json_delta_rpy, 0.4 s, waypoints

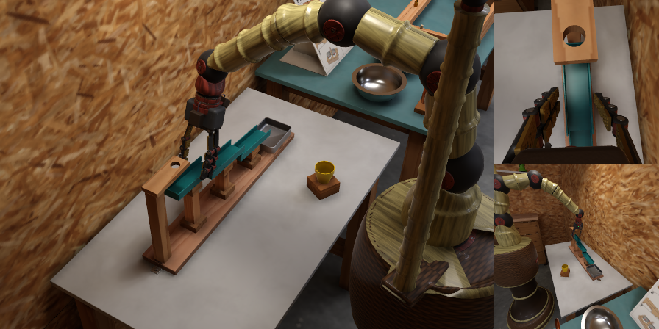R 607 249 205, -8 33 -94, 97 26 1, 62. Base. Camera -448 1014 1415, 55 -49 -68, -67 -74 0

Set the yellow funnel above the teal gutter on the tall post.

{"arm": {"position": {"x": -24.3, "y": -79.4, "z": 15.9}, "rotation": {"roll": 0.0, "pitch": 0.2, "yaw": -14.9}, "grip": 0.65}}
